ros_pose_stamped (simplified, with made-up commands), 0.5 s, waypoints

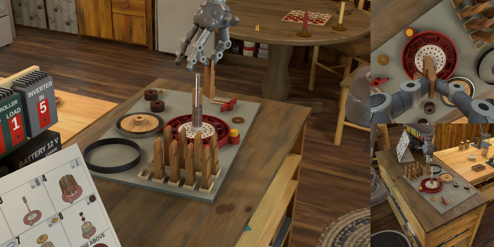R 584 79 292, 5 8 -100, 53 84 9, 4, tips 0 -15 175, 30 95 176, 0 12 177, -30 95 176. Base. Camera 78 1393 806, 36 -81 -46, -91 -41 1
pose: {position: {x: 0.5843, y: 0.0792, z: 0.2921}, orientation: {x: 0.278, y: 0.960, z: 0.043, w: 0.013}}
gripper: {position: 0.0036}
thumb: {thumb_x: 0.0000, thumb_y: -0.0152, thumb_z: 0.1746}
index: {index_x: 0.0303, index_y: 0.0950, index_z: 0.1764}
middle: {middle_x: 0.0000, middle_y: 0.0118, middle_z: 0.1772}
ring: {ring_x: -0.0303, ring_y: 0.0947, ring_z: 0.1760}
base: {forward: 0.0000, left: 0.0000, turn_left: 0.000}

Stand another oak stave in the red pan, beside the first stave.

pose: {position: {x: 0.6040, y: -0.0070, z: 0.2177}, orientation: {x: 0.124, y: 0.991, z: 0.042, w: 0.007}}
gripper: {position: 0.0000}
thumb: {thumb_x: 0.0000, thumb_y: 0.0013, thumb_z: 0.1670}
index: {index_x: 0.0303, index_y: 0.0944, index_z: 0.1767}
middle: {middle_x: 0.0000, middle_y: -0.0141, middle_z: 0.1633}
ring: {ring_x: -0.0303, ring_y: 0.0955, ring_z: 0.1758}
